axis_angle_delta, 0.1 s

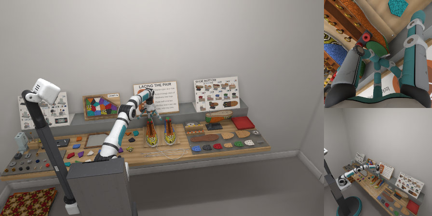R 730 -283 148, 2 5 -100, 98 -20 1, 1, tips 0 -10 132, 101 -33 139, 7 8 133, -4 3 134, -102 -33 139. Base. Camera -833 -279 1203, 85 -6 -53, -10 -99 -5

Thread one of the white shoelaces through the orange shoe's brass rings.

position: -0.3 -0.1 0.5; rotation: -0.33 -0.60 0.73 1.0; gripper: 0.0; thumb: 0.0 0.2 -0.1; index: 0.4 -0.1 -0.4; middle: -0.3 -0.2 -0.2; ring: 0.3 -0.2 -0.2; little: -0.2 -0.1 -0.2
base: 0.0 0.0 0.0
